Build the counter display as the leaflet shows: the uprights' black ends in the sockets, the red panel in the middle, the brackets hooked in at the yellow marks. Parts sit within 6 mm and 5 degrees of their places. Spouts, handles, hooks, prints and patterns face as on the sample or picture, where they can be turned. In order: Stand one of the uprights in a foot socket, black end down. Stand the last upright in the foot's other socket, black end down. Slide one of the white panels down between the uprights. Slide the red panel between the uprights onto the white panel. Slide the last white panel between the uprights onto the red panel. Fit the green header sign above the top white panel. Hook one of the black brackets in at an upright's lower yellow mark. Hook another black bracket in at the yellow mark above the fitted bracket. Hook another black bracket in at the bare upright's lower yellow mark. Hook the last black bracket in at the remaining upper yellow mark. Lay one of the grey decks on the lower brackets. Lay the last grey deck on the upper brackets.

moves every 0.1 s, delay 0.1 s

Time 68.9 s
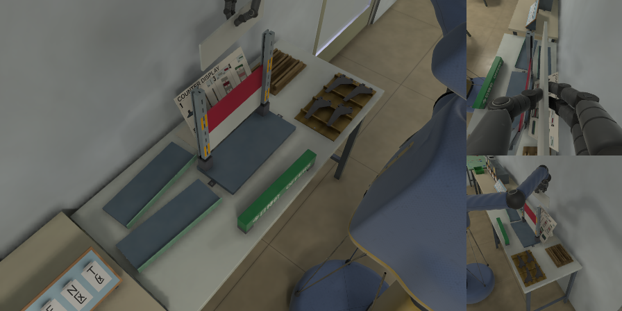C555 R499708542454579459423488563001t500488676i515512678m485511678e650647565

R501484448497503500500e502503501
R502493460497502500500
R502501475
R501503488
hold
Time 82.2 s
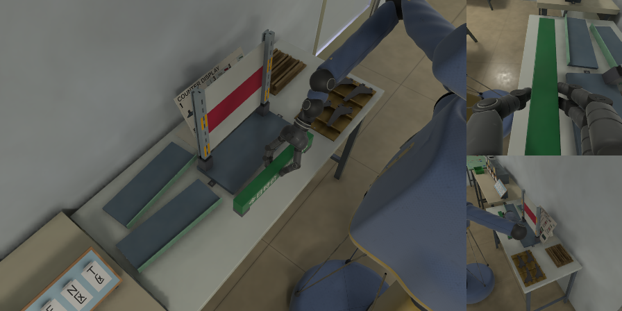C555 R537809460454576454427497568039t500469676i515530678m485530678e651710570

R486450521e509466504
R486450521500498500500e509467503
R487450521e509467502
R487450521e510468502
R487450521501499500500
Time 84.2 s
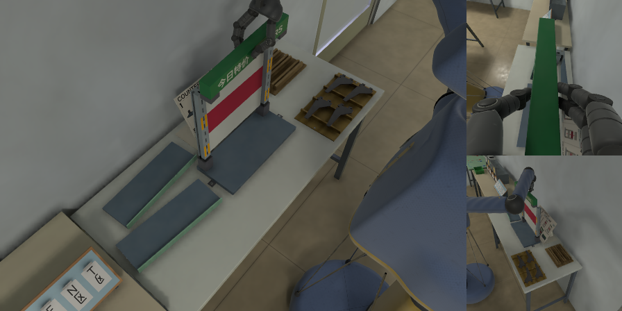C555 R508710513457577453422495562039t500469676i515530678m485530678e656652567

R476505525498503499500e482502499
R485514513
R495513503500501500500
hold
hold
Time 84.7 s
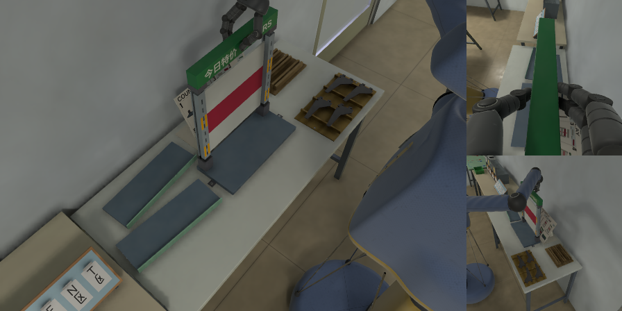C555 R500714522457577452424497564039t500469676i515530678m485530678e649652566

hold
hold
R499504498500501500500
R499509498499501499500
R500509498
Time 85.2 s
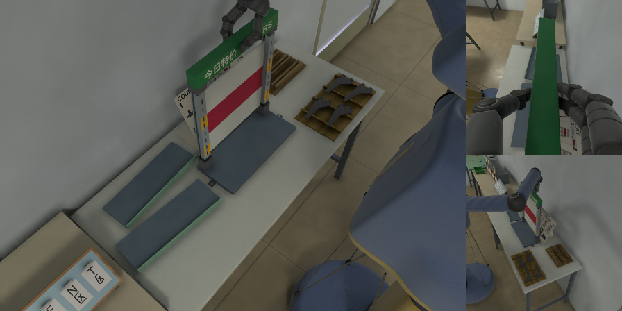C555 R500715522456577453424497565039t500469676i515530678m485530678e649653567

R500505498
R500502497
R500502497
R500504498
R500507499
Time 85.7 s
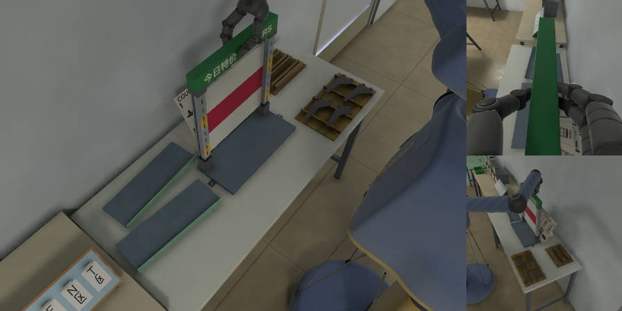C555 R499719521457577452424498565039t500469676i515530678m485530678e648655567

R500509499
R500509499
R500505498
hold
hold
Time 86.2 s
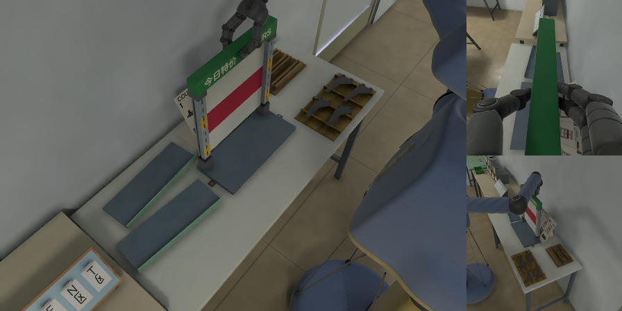C555 R499723522457577452424498565039t500469676i515530678m485530678e648658568

hold
Rt500519494i500486496m500486496
Rt500511499i500491499m500491499
Rt500487507i500512505m500511504
Rt500457506i500534506m500543505
Rt500449501i500554500m500555500
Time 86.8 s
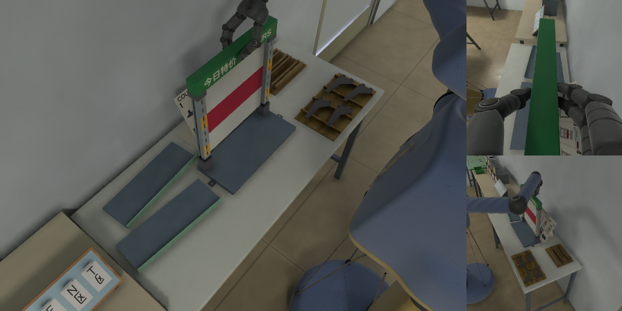C555 R499723522457577452424498565049t500463680i515535681m485534681e648657568

Rt500456495i500548495m500542497
Rt500477494i500530494m500523495
Rt500488496m500512496
Rt500494498m500507498
Rt500496499
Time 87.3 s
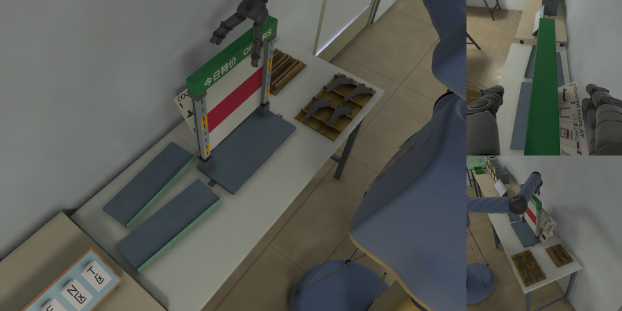C555 R499723522457577452424498565152t500410678i515590679m485588679e648658568

R500495498t500497499
R500490498t500500499e501494499
R500478498t500501500
R503467498t500505500i500496500m500496500
R515461496501499501500t500512500i500489500m500488500
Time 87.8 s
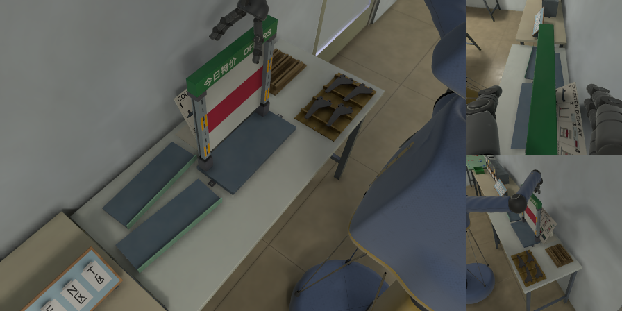C555 R499717522457576452424498565152t500408676i515590678m485590678e648655567

R530462495502499502500t500512500i500489500e530489499
R544468495502498502500t500510499i500490499m500489499e543491499
R551477496502497502500t500508499i500490499m500489499e548496499
R554490498503497501500t500506500i500490500m500489500
R553502501503498500500t500506500i500489500m500488500
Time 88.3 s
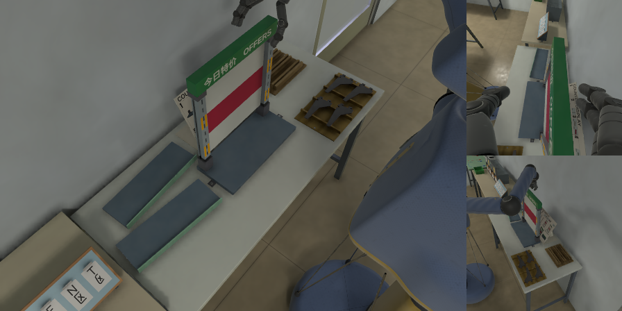C555 R519702521455576454423493563125t500424676i515573678m485572678e665650566

R550516504503499499500t500506500i500488500m500487500
R546526506504499499500t500507500i500489500m500488500
R541535507504499498500t500508500i500488500m500488500e537515497
R536540508504499497500t500509500i500488500m500487500
R531542509504500496500t500509500i500488499m500488496
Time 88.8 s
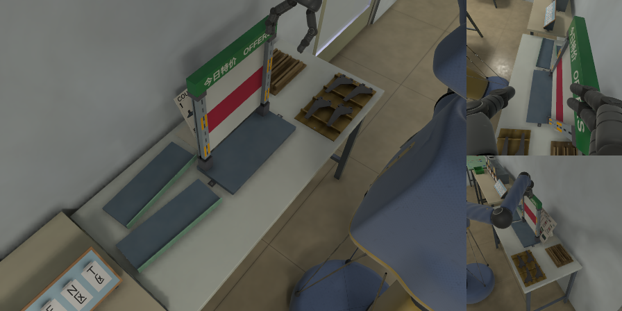C555 R543714524456580458422489562098t500434677i515556678m485554678e689656565

R528545510504500496500t500509500i500488493m500488490
R525547511504500496500t500509500i500488488m500487483e518517499
R523548511504501496500t500509500i500487484m500488486e515514498
R521548511504501496500t500511496i500489488m500491492
R520549511504501496500t500512490i500497493m500497497
